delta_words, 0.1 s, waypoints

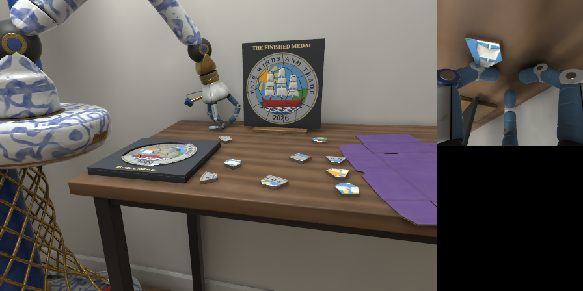R 13 241 993, 28 96 6, 28 -14 95, 31, tips 0 -26 134, 19 11 133, -19 11 133. Base. Camera 246, -1 30 95, 100 5 0

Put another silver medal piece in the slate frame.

R left 5 up 30 cw 14 tipleft 2 open 18t500493498i508505500m491505500 B500500500
